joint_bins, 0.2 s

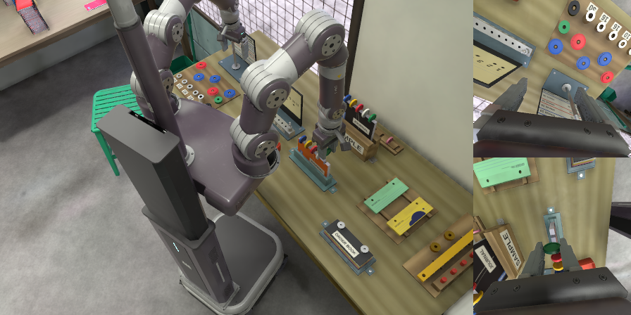R joints 25 15 34 125 5 4 -102, 292 -292 180, 3 -1 -100, -95 31 -3, 32. L joints 9 45 17 77 0 41 -9, 527 265 188, 0 0 -100, 0 100 0, 94. Torso joints 817. Base. Camera -425 -610 1239, 41 42 -81, 60 -79 -11

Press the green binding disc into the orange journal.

128 129 130 127 129 126 127 0 128 128 128 128 128 128 128 255 128 128 128 128
